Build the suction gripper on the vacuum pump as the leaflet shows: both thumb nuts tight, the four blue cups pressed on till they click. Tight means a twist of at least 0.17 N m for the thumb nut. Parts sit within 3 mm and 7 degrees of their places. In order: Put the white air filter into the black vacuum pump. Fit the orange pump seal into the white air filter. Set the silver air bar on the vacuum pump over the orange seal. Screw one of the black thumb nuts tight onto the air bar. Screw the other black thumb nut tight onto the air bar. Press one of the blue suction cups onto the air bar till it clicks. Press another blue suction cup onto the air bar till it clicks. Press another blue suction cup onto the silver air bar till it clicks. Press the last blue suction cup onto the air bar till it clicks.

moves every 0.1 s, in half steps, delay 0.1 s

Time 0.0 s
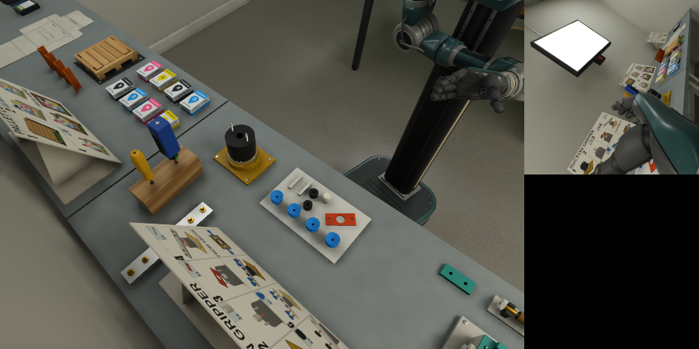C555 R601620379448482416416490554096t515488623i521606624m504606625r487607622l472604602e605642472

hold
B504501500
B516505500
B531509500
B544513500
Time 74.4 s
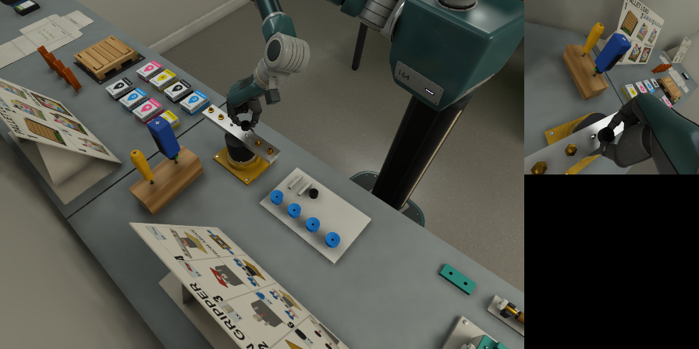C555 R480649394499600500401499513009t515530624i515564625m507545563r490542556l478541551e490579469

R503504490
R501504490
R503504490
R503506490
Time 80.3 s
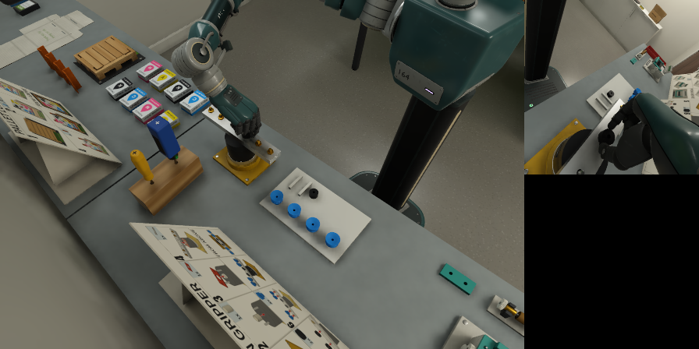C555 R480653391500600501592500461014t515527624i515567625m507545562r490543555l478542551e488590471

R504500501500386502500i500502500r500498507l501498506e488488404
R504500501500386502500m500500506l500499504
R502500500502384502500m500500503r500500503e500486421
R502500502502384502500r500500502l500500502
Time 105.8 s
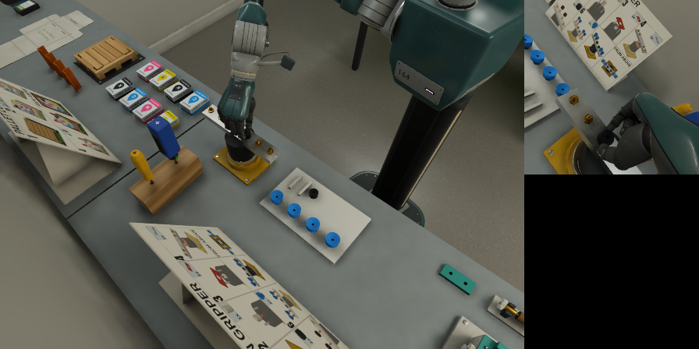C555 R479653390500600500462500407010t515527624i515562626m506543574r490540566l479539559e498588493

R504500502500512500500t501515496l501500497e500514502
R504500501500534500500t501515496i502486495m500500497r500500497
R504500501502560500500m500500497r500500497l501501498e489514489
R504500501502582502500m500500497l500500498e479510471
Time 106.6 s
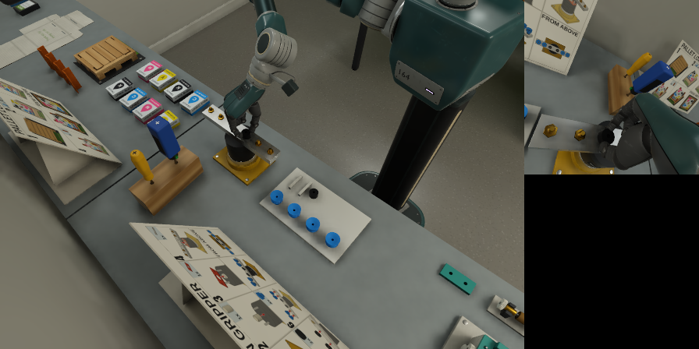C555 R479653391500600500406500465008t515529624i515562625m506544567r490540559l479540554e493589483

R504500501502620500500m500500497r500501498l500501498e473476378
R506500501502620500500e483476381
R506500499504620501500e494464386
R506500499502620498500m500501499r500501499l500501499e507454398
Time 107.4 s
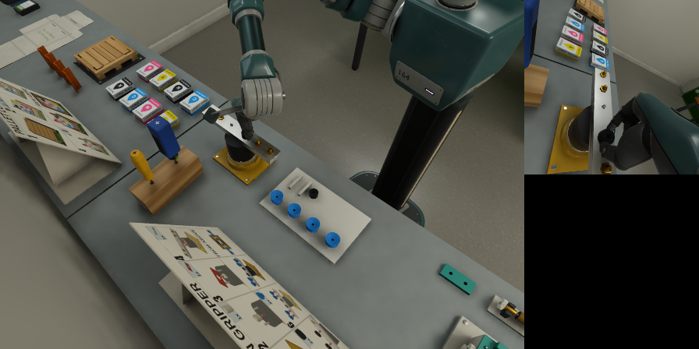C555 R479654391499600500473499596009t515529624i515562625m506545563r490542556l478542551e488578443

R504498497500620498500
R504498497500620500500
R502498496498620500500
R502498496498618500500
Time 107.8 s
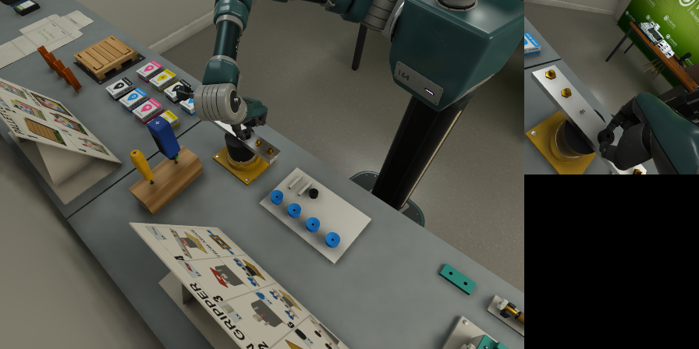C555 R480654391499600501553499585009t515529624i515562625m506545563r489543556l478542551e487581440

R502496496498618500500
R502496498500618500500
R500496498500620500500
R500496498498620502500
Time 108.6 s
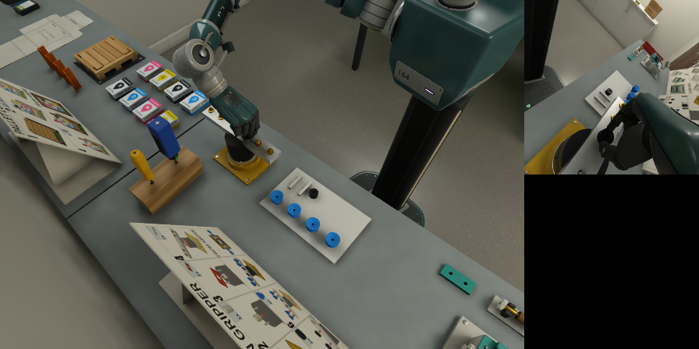C555 R479654390500600501580501440009t516529624i515562625m506545563r489543556l478542551e489585470

R500496500498608502500
R502494498498570502500
hold
R500496498
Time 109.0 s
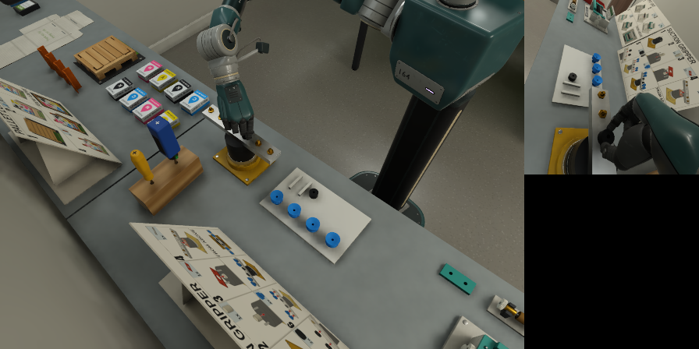C555 R480654390500600501531501405009t513529624i515562625m506545563r489543556l478542551e495585486

hold
R504498501500500500500
hold
Rt504514497
hold
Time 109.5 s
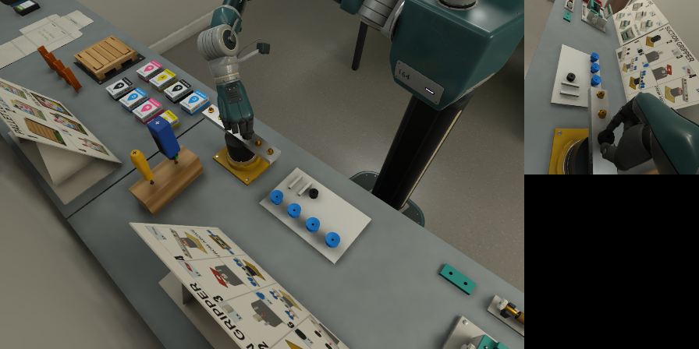C555 R480654390500600500531500405009t513528624i515561625m506545563r489543556l478542551e495585486

hold
R502498500500488502500t503508498i501492498e496514499
R500496500500472502500t500501500i500499500
R500496500500440500500t500499500i500501500
R502498498500408500500t499498500i500501500
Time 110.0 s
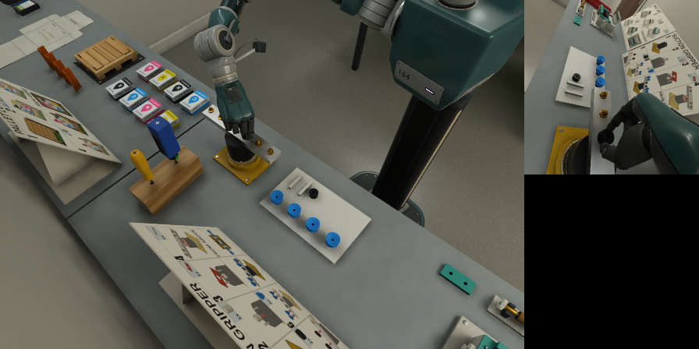C555 R479654390499600500543501410011t514528624i515563626m506545563r489543556l478542551e494587485

R504500499500390500500t499497499i500501499
R506500499500386500500t499497499i500501499
R506498501500386500500t500497500i500503500
R504498501502386500500i500502500
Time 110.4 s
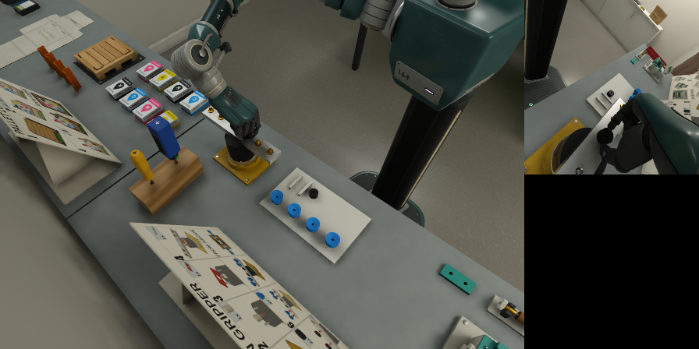C555 R479654390500600500593500462015t513525623i515566625m506545563r489543556l478542551e488589471

R504500501502388500500i500503500m500499504r500498504l500499503e488488402
R504500499502388502500t501500500m500498507
R504500501502386502500i500502500m500499508r500498507l501498506
R504502502502386502500t501500500r500500504l501499503e502490436
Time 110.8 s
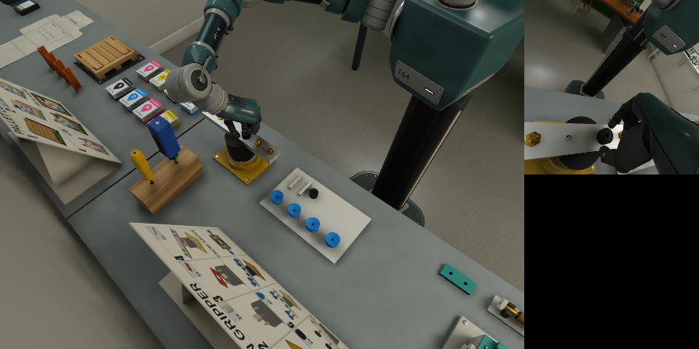C555 R480653390500600500592501538017t514524624i515569625m506543568r490541559l478541554e485588452

R504502502502386500500m500501504r500500504l500500503e507478446
R502500500502386502500m500500502l500500502e514460455
R502498500502386502500m500500502r500500502e516452468
R502498502500388502500m500500502r500500502
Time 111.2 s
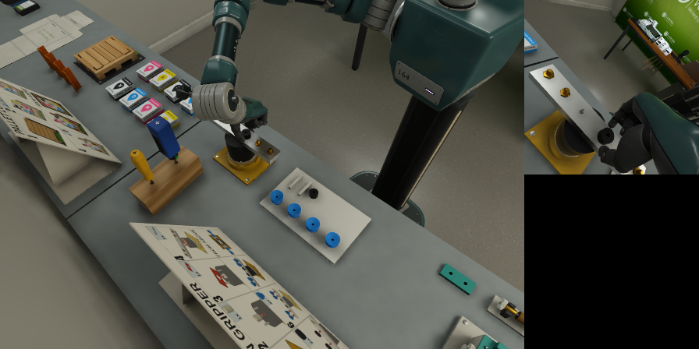C555 R479654390500600500538500593018t514524624i515570625m506543573r490541564l478540558e486584442

R502498502500388500500l501500501
R502500502500388500500r500499501e505478521
R502500500500388502500
R502500500500388502500l500499501
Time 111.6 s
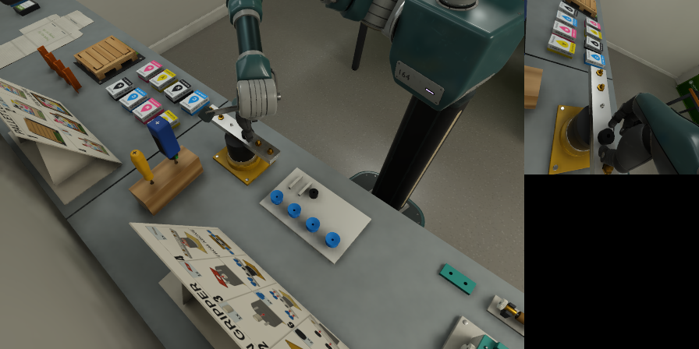C555 R479653391500600500461500592018t514524624i515570625m506543574r490541566l479540559e488577442

R502500500502388500500
R500498500500388500500
R502498498500386500500
R502498498500386500500
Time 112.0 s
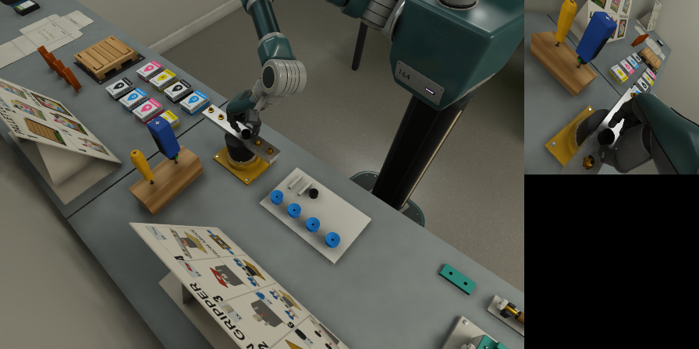C555 R479654391500600500408500538018t514524624i515570625m506543574r490540566l478539560e489575454

R502498498500388500500
R502498498498388500500
R502498500498392500500
R502498500498398502500
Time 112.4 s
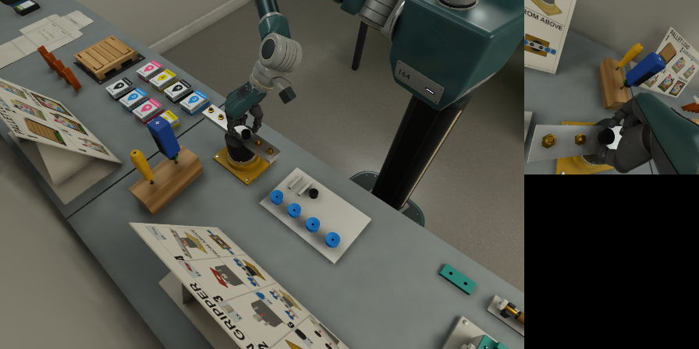C555 R479654390500600501408501462018t514524624i515570625m506543574r490540566l478539560e492580476

R500498498498430502500
R500498498496468499500
hold
R502500500
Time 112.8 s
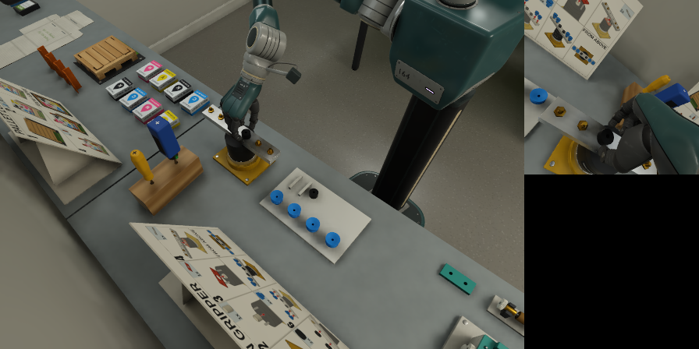C555 R479653390499600500431500428018t514524624i515570625m506543574r490540566l478539560e496586489

R502500500500500500500
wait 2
Rt501503500i500496500
R504502499t501504500
Ri500496500e500510502
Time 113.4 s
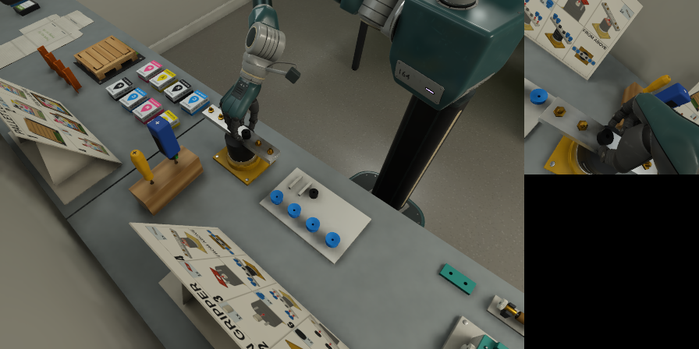C555 R479653390499600500431500428017t514524624i515569625m506543574r490540566l478539560e497586489

R504502501500504500500t500503500i500496500
R502500500500524500500t500498500i500496500e493510491
R502498500500546500500i500496500
R502500498500558500500t500504500i500496499
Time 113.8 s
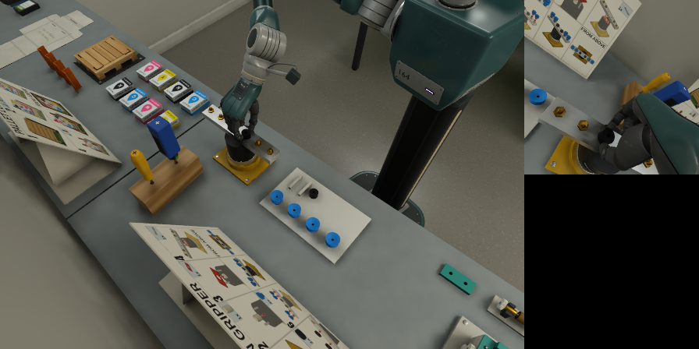C555 R479654391500600500426500432012t515527624i515565625m506543574r490540566l478539560e496588489

R502500498502560500500t501517496i502485495m500500498r500500498l501501498
R504500501502560500500t503527491i505475489m500500497r500500497l501501497
R504498501502560500500t504529489i505473488m500500497
R504498501500560500500t506529489i505472487m500500497r500500497l501500498
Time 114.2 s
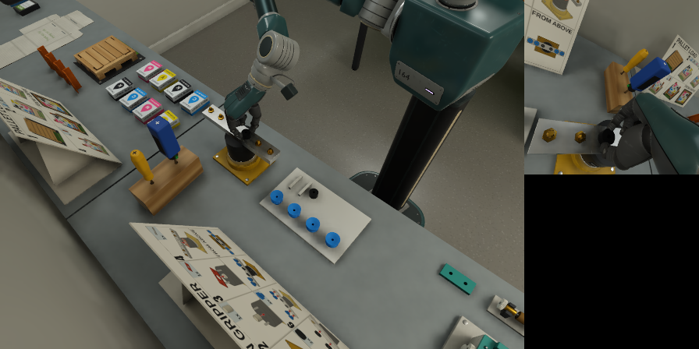C555 R479654390500600500406500467008t513529624i516562625m506543573r490540564l479539558e492585479

R504498501500560500500m500500497r500500497l501500498e486482438
R504498502502560500500t509528489m500500497l500500498
R504498502502562500500t510529489i504473488m500500497r500500497l500500498
R506498501502562500500e494484437
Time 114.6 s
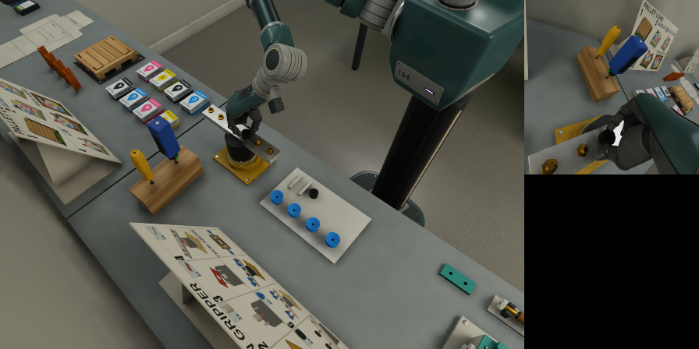C555 R479654390500600500400500507007t510530623i516561625m506543569r490540561l479540555e489582467

R506498501500558500500t511529489m500500497r500501497l500501498
R506498501500538500500
Rt514528489m500500497r500501498l500501498
hold
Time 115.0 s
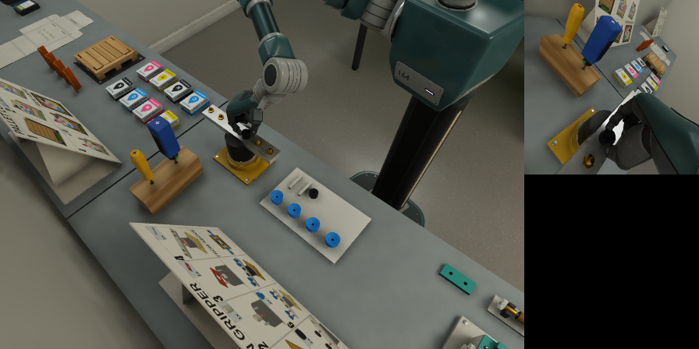C555 R479654390499600500410499543006t508531623i518561625m506543565r490541558l478540553e487580457

Rt515528488m500501498r500501499l500501499
hold
Rt508515496i500486495
R504496501t499500500i500499500m500499501r500499500l500499500
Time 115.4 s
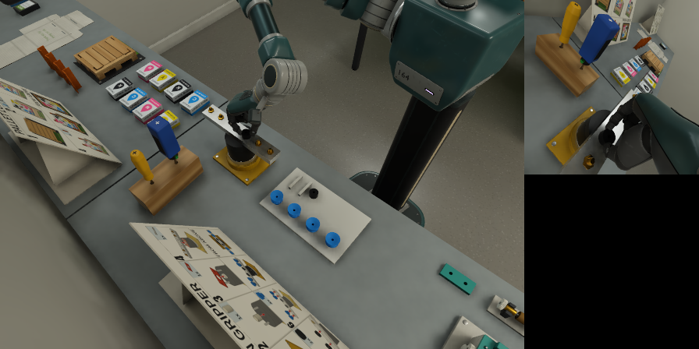C555 R479654390499600500410499544007t509531623i518561625m506544563r490542557l478542551e487580456

Rt500499500i500501500
R504494501t500499500i500501500
R504494501t501498500i500501500
R504492501t500497500i500501500
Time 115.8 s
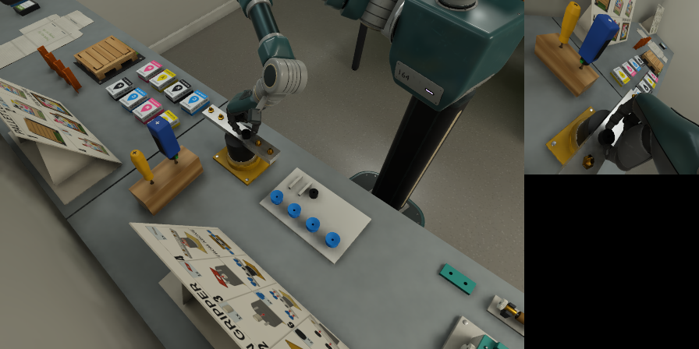C555 R479653391499600500410499544010t508529623i519564626m507543564r490541557l478541551e487580456

R502486498t503493500i499507499m500500504r500500502l501500502
R502476498500496500500t504494501i498509500m500500506r500501505l501499505
R509460495500488500500t505496501i497507500m500500506r500499505
R519446490500476500500i498502500m500500506r500500503l500499502e514468516
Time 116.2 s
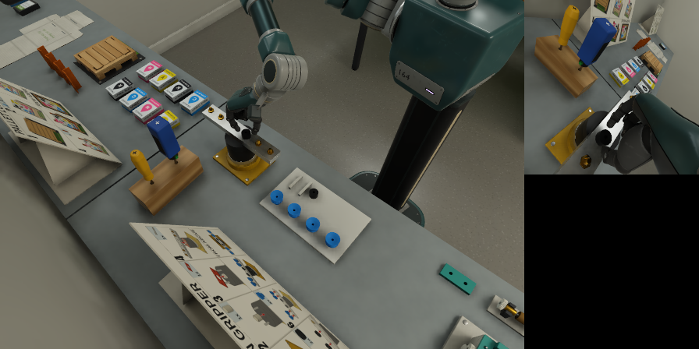C555 R479651391500600500410500544018t511523624i518570625m507543567r490541559l478540554e488579457

R535448478500466500500t502500500r500500502l500500502e513468508
R553464466500462500500i499499500m500501503r500500502
R564488460500462500500t501500500
R566502458500462500500r500500502l500500502
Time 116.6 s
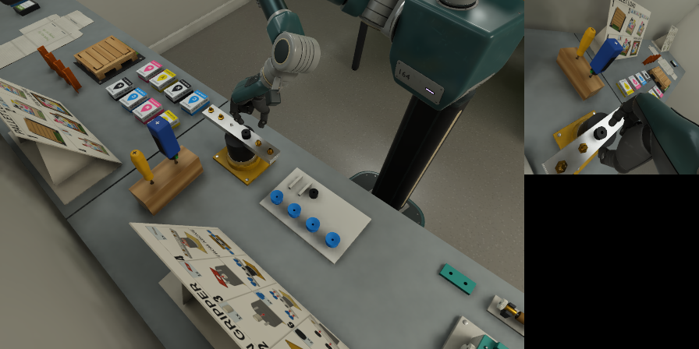C555 R485642387500600500403500524021t514522624i515572625m507543573r490540563l478539557e490573458

R566514458500460500500r500500502
R566518458500460500500r500500502
R566522460500462500500l501500501
R566524460500462500500
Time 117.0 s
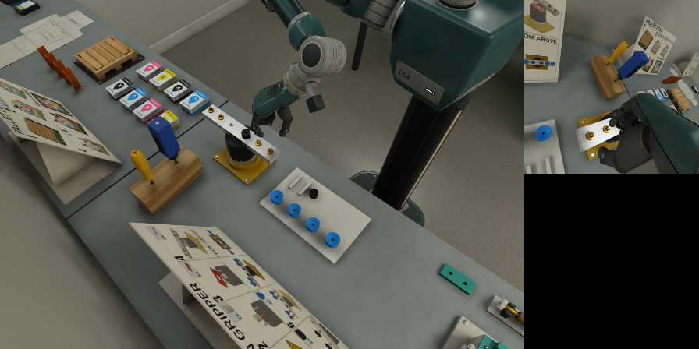C555 R498644378500600500400500497021t515522624i515572625m507544574r490540565l478539559e490572451

R563528462500462498500
R561532461500462498500e499508458
R557538463498462500500
R555546467498462500500
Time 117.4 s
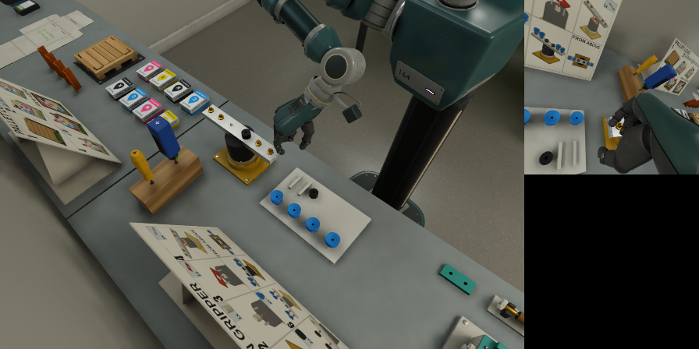C555 R510649370500600501404500471021t515522624i515572625m507544574r490540566l479539560e489574441

R548554472500462500500
R542560475500462500500
R533566480498462500500
R524572487498462498500
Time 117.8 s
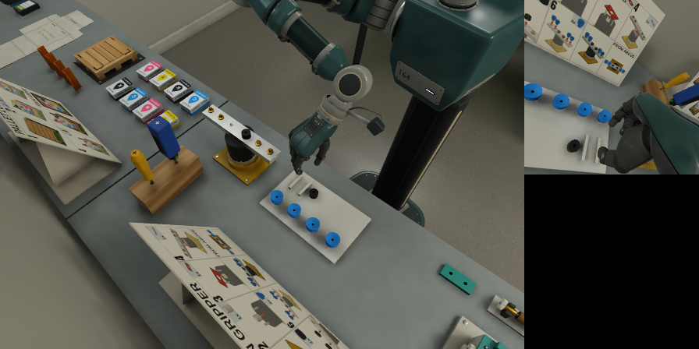C555 R519660364499600501415500447021t515522624i515572625m507544574r490540566l479539560e488579433

R515566494500466498500
R506550497500474500500
R504530499498484500500
R502514498
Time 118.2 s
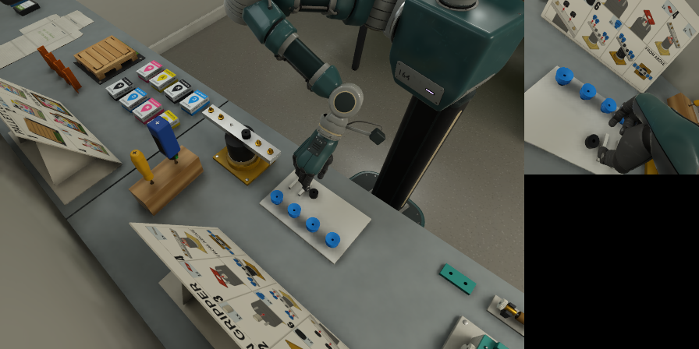C555 R522673362500600501430501429021t515522624i515572625m507544574r490540566l479539560e486588432

hold
hold
hold
R502508500e503500494
R502520500
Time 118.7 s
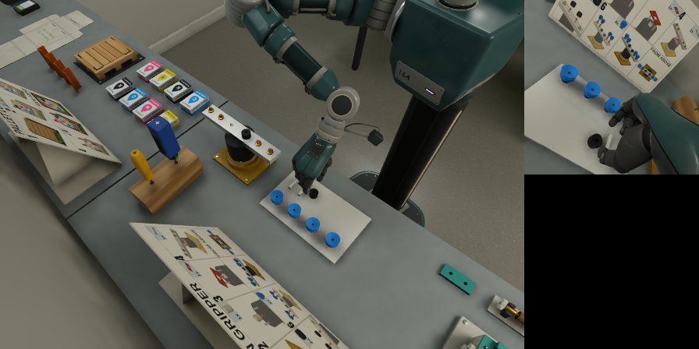C555 R522674362501600500432500427021t515522624i515572625m507544574r490540566l479539560e486590433

R504534501
R504542501
R504538501500500502500
R504528499
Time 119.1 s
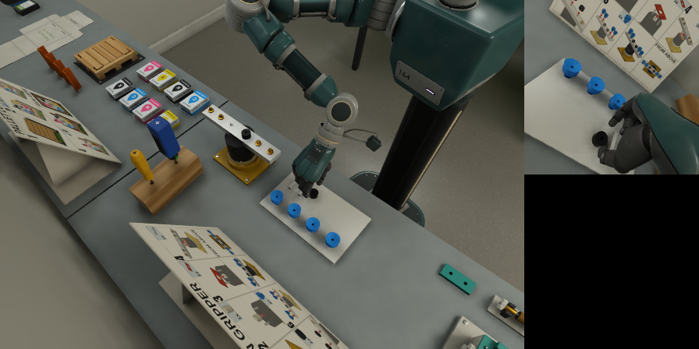C555 R522680362501600500432501427021t515522624i515572625m507544574r490540566l479539560e486593431

R504516499
hold
hold
R502498500
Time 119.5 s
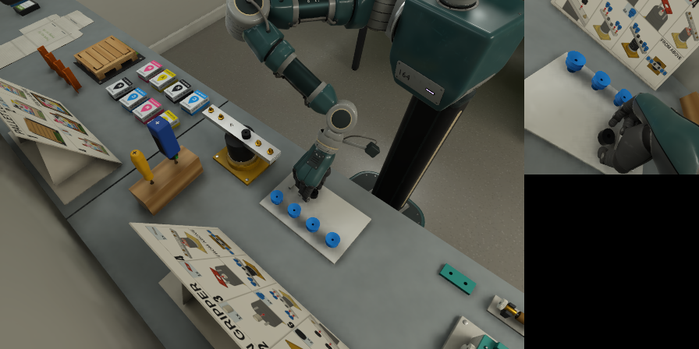C555 R523684362500600500432500427021t515522624i515572625m507544574r490540566l479539560e485597429

hold
Rt500505500i500495500
hold
Ri500495500
Rt500504500i500494500
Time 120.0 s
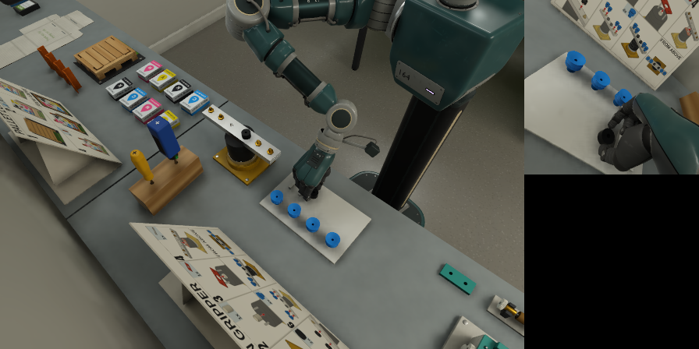C555 R523684362500600500432500427015t515526624i515568626m507544574r490540566l479539560e485596429

Rt500504500
Rt500504500i500494500
Rt500502499i500497499
Rt501506498i501493497m500500498r500500498l500500498
Rt501507498i501492497m500500497r500500497
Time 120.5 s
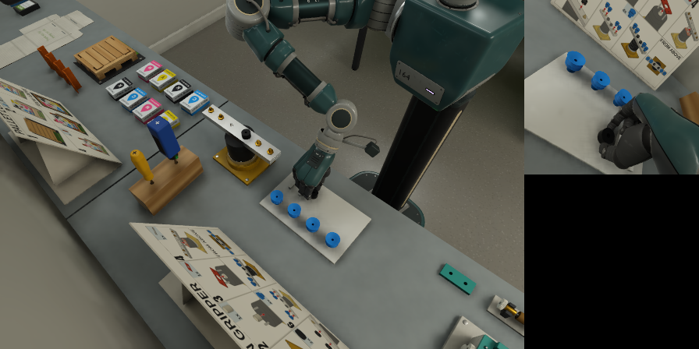C555 R523684362500600500432500427011t515528625i515564626m507544574r490540566l479539560e485596429

Rt501508498i501492498m500500497l500500497
R502498500m500500497r500500497
R502496500t500508498m500500497r500500497l501501498
R502488498m500500497r500500497l501501498
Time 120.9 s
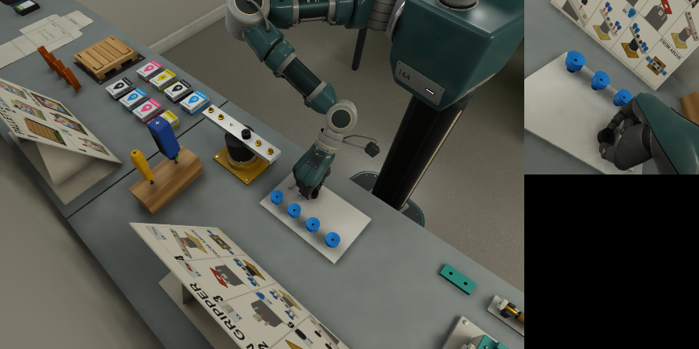C555 R523684362500600500432500427010t515528624i515563625m507544571r490540563l479540557e485596429

R502478498500504500500i501492498m500500497r500500497l500501498
R502456500500512500500t501508498m500500497l500500498
R500430502502522500500m500500497r500501497l500500498
R493408507502530500500
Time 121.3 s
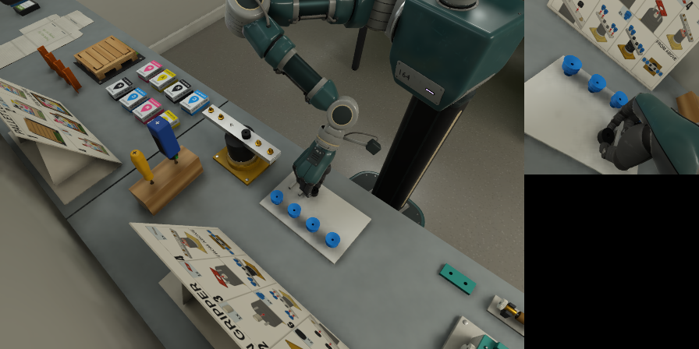C555 R522680362500600500430500429010t515528624i515563625m507544567r490540559l479541554e486594430

R484398514500536500500m500500497l500501498
R469400524500538500500
R455410537500538500500m500501498r499501499e510440560
R442424547502538500500e509452574
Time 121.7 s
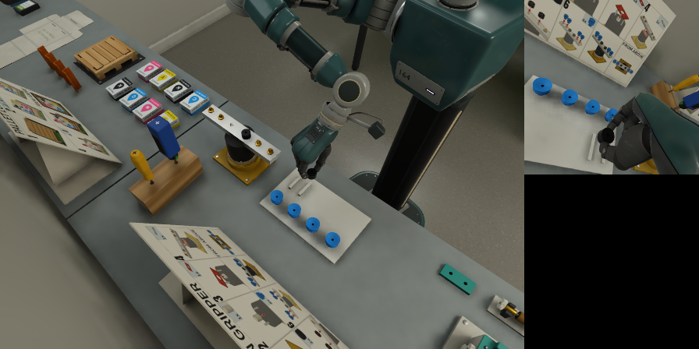C555 R519661365500600500415500447010t515529624i515563625m507544563r491541557l479541552e487582434

R431438554502538500500
R424456559502538500500r500501499
R417470562500538502500
R417482564500538502500
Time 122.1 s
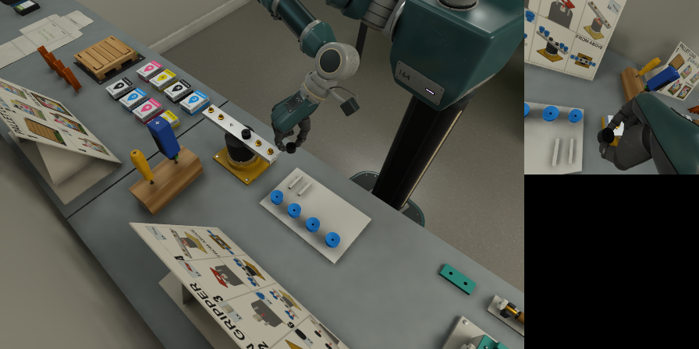C555 R505648375500600500404500471010t515529624i515563625m507545563r490542556l478542551e489575451

R415490566502536500500
R415496566502536500500e508518576
R415500566502538502500e510518566
R417502562500538502500e511518558
